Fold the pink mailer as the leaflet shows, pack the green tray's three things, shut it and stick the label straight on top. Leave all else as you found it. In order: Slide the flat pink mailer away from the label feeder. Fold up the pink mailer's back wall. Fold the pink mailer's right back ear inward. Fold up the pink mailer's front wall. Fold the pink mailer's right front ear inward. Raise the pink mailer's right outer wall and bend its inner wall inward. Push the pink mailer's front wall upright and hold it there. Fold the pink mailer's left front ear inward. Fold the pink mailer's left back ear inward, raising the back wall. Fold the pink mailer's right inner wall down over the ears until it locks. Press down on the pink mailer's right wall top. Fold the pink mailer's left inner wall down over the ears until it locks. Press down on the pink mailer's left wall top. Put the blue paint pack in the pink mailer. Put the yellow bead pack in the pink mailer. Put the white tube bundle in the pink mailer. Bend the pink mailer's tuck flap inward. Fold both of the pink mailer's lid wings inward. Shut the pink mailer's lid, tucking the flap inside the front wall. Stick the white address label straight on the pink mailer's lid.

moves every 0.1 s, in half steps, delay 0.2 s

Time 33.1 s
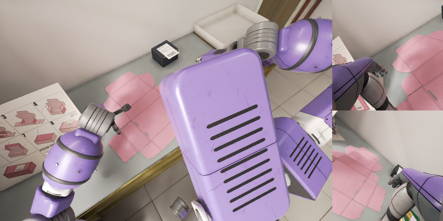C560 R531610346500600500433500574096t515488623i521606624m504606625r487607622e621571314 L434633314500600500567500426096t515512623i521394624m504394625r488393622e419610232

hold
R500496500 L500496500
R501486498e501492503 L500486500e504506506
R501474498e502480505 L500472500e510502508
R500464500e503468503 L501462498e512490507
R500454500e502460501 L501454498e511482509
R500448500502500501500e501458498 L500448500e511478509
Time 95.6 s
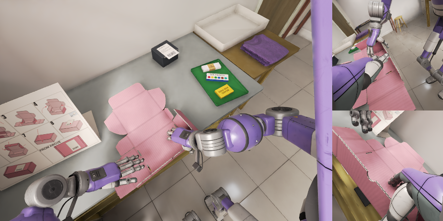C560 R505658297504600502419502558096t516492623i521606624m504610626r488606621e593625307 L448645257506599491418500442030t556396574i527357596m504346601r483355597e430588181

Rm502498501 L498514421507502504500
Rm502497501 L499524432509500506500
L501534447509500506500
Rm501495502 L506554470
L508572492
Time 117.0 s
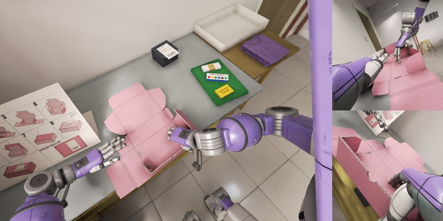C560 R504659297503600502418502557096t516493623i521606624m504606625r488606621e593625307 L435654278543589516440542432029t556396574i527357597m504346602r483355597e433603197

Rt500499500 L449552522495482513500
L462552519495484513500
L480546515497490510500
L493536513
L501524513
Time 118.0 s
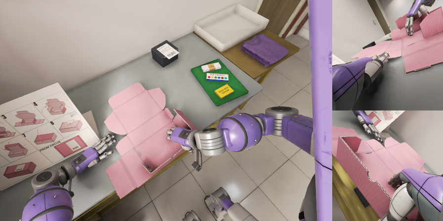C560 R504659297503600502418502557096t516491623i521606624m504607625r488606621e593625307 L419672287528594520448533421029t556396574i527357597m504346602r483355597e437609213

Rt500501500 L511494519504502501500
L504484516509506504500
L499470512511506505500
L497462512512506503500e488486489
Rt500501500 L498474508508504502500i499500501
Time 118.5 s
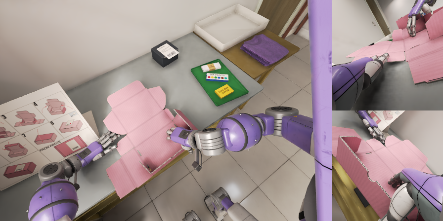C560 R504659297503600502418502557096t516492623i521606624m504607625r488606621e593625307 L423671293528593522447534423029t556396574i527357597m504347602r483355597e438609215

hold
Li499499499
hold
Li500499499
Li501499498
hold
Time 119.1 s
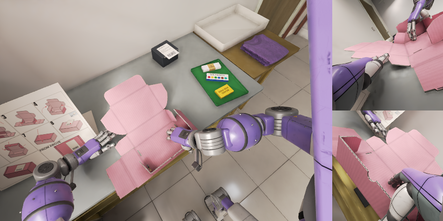C560 R504659297503600502418502557096t516492623i521606624m504607625r488606621e593625307 L422665295527593526444537426029t556396574i526357598m504346602r483355597e437607213

Li501499498
Rm501482503 Li500499500
Li500500501
Li500499499
L497496503505504503500i500500499
L494486509514510510500i500499499
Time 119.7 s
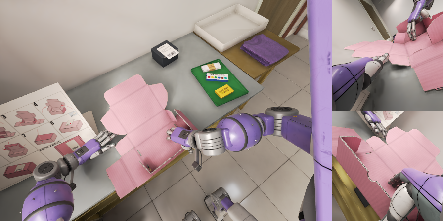C560 R504659297503600502418502558096t516492623i521606624m504607625r488606621e593625307 L422665295527593526444538426029t556396574i527356597m504346602r483355597e437607214

L494478515521516514500
L496476515523518514500
Rt499501501m502481503 L499476512524518512500
L501478511524518512500i499500499
L502476507523518514500i499500499
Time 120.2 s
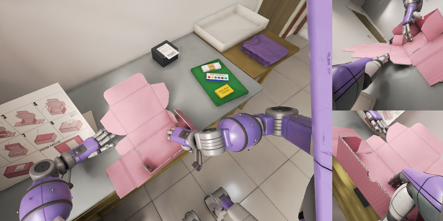C560 R504659297503600502418502558096t516492623i521606624m504607625r488606621e593625307 L421661297522590536433541438029t556396574i527357598m504346602r483355597e437607215

L503470503521520516500i499498498
Rt500500499 L507468498520518518500i500498497
L509470496520518520500i500498498
L511474488516516519500i501499498
Rt500501501m501482503 L513474481509512515500i501498497
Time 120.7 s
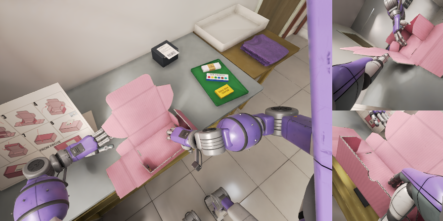C560 R504659297503600502418502558096t515492624i521606624m505606625r488606621e593625307 L422653299517584551418541460030t556396574i526356596m504346602r483355597e436606213

L514476479505508514500e488484458
Rt500502501 L511478482503508513500i502497496e489482464
L502490492498502508500
Rt501501500m500482503 L489502503489494501500i502497494
L476510512482488499500i502497494
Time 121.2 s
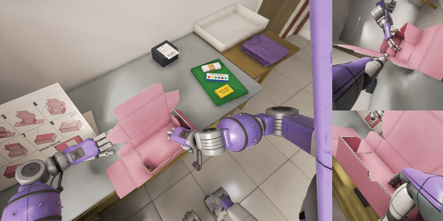C560 R504659297503600502418502558096t515492624i521606624m504606625r488606621e593625307 L425646295510582557409531472028t556396574i526359600m504346602r483355597e433603202

Rt500499499 L468516519478488498500i502497494
L467518516480488499500i502497494
L464514505477486500500i501496493
L463510490477486502500i501496492
L462508478477486502500i500496492
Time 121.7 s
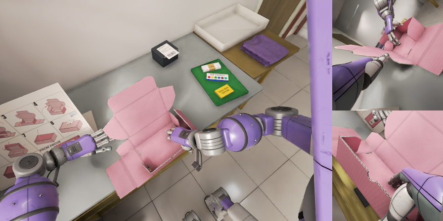C560 R504659297503600502418502558096t516492623i521606624m504606625r488606621e593625307 L419649297506589545412525460029t556396574i527357597m504346602r483355597e433601209

L461508465477488500500i500495491
L461506451475490500500i500497494
L469508444475492500500i500500499
L476512442475492500500i500501502
L490530458473496499500
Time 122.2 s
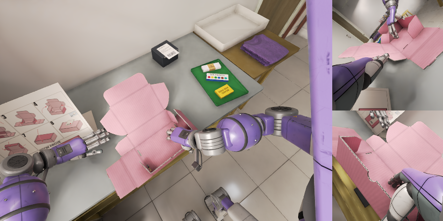C560 R504659297503600502418502557096t516492623i521606624m504606625r488606621e593625307 L409651289501597525417514446031t556396574i527353592m504346602r483355597e431597211

L502560476471498501500e505504528
L508562494477500500500e509508535
L504536499487500501500i500501501
hold
Li500502502
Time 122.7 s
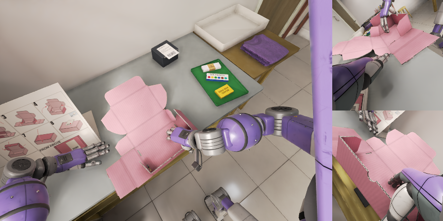C560 R504659297503600502418502557096t516492623i521606624m504606625r488606621e593625307 L407661278500600502419501441031t556396574i527354594m504346602r483355597e432597213

hold
Rm501482502
hold
hold
hold
Rm501482503
hold
hold
hold
Rm501481504
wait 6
Rm502482503
hold
hold
Rt499501500
hold
hold
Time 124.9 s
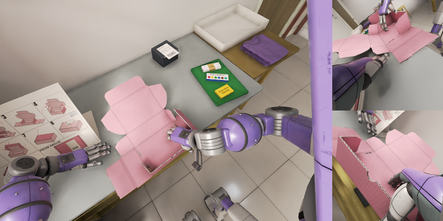C560 R504659297503600502418502558096t515492622i521606624m504606625r488606621e593625307 L407662278500600500419500441029t556396574i527357597m504346602r483355597e432597214

Rm501482503
hold
hold
hold
hold
Rm500482503
hold
Rt500500501
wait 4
Rt501501500
L501506502503500497500
L508522508513500489500
L515536514521500481500
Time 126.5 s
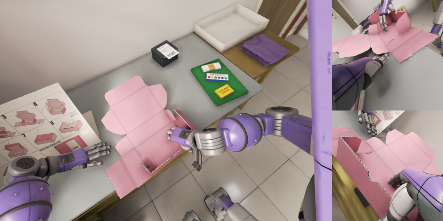C560 R504659297503600502418502557096t515492623i521606624m504606625r488606621e593625307 L407662278500600500419500441029t556396574i527357597m504346602r483355597e432597214

Rt500501500 L520538518524500477500
L526532521521500481500
Rm501482502 L529520522511502490500
L531508523503500497500
L528500520
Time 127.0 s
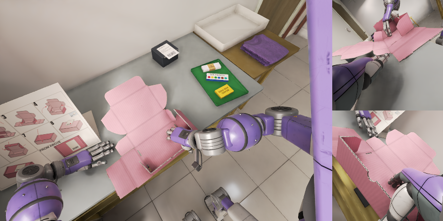C560 R504659297503600502418502557096t516493623i521606624m504606625r488606621e593625307 L412670282515597517421522443029t556396574i527357597m504346602r483355597e436603221

Rm501482503 L526494511498500501500
L526476494486500507500
Rt499501500 L526460478477500510500i499500500
L523460475477500510500
L520466480479500509500e483470471
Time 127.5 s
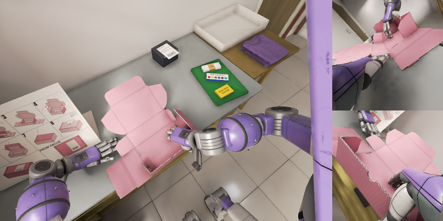C560 R504659297504600502418502557096t516492623i521606624m504606625r488606621e593625307 L419668285514598514421519442029t556396574i527357597m504346602r483355597e435605214

L518466486480502507500i501499499e486470484
L522466487479502503500
Rt500501501 L534468482477502492500
Rm501482504 L542472482477500484500
L541480486478498482500i502499498
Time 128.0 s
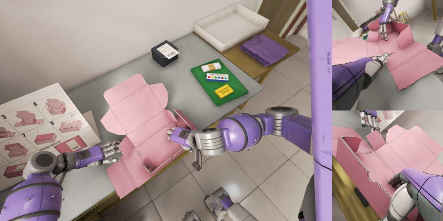C560 R504659297504600502418502558096t515492623i521606624m504607625r488606621e593625307 L425658278506600493420501440029t556396574i526357597m504346602r483355597e431597206

L535488491479498484500i501500499
L533490494481498485500m502499499
L533490498485496488500i500500501
L539494510490498491500m502499498
Rm501482503 L542500521497500497500m502498498
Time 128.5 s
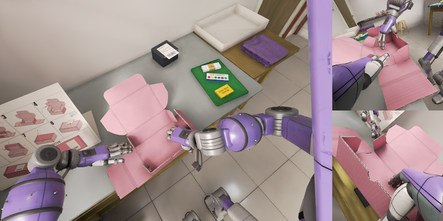C560 R504658297503600502418502558096t515493624i521606624m504606625r488606621e593625307 L436653274520595474421500439029t556396574i527357596m503347603r483355597e431597207

Rt500500499 L539510533m501498498
L536522538502498501500
Rt501500500 L532534537507496506500m499501501e509512515
Rt500500501 L525538531510494509500i500500499e506510502
L514524518509496506500
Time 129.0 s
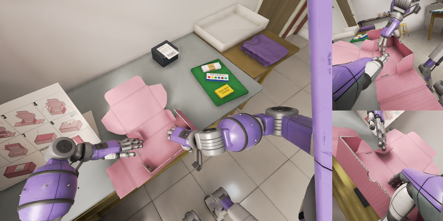C560 R504659297503600502418502558096t516493623i521606624m504606625r488606621e593625307 L447654279523593471422500437030t556396574i527356597m505346601r483355598e432600211

L501498504
L489454495r499500500
Rt500501500 L484430492499498496500
Rt500500499 L484438492500496485500i500500501
L485458494500496475500
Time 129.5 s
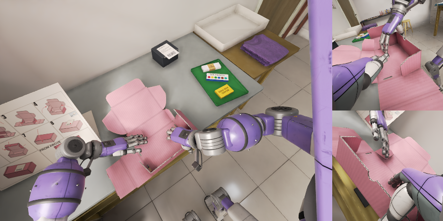C560 R504659297503600502418502558096t516492624i521606624m504606625r488606621e593625307 L449655283520595477424500435029t556396574i527357596m505347602r483355597e432599210

L487476495499496471500
Rm501482502 L488484499497494470500
L487492503497492472500i500500499
L491498504498494477500
L495500503500496485500i500500499
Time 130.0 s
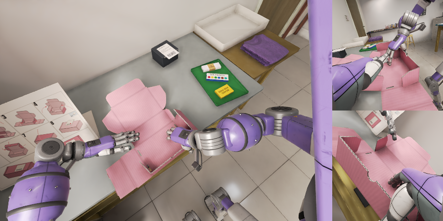C560 R504659297503600502418502558096t516492623i521606624m504606625r488606621e593625307 L446643281540589478428515432029t556396574i527356597m505347602r482355597e432598210

Rt499500500
hold
Rm501482503
hold
hold
